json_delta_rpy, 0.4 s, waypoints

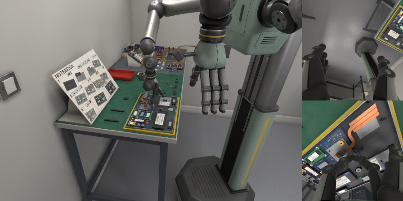R 464 -123 47, 0 0 -100, -78 -63 0, 0, tips 0 -9 144, 23 92 138, 0 5 144, -23 91 138. L 395 362 359, 0 0 -100, 1 -100 0, 126, tips 0 76 145, 23 -74 147, 0 -74 147, -23 -74 147. Base. Camera 615 799 620, -14 -84 -52, -99 16 0

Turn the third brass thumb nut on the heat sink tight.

{"right": {"position": {"x": -0.2, "y": 0.6, "z": -1.7}, "rotation": {"roll": 0.4, "pitch": -0.1, "yaw": -34.6}, "thumb": {"thumb_x": 0.0, "thumb_y": 1.6, "thumb_z": 0.4}, "index": {"index_x": 0.0, "index_y": 7.0, "index_z": -5.5}, "middle": {"middle_x": 0.0, "middle_y": 0.5, "middle_z": 2.1}, "ring": {"ring_x": 0.0, "ring_y": 7.2, "ring_z": -5.2}}, "left": {"position": {"x": 1.6, "y": 0.2, "z": -0.2}, "rotation": {"roll": 0.1, "pitch": 0.1, "yaw": 0.0}}, "base": {"forward": 0.1, "left": 0.0, "turn_left": 0.0}}
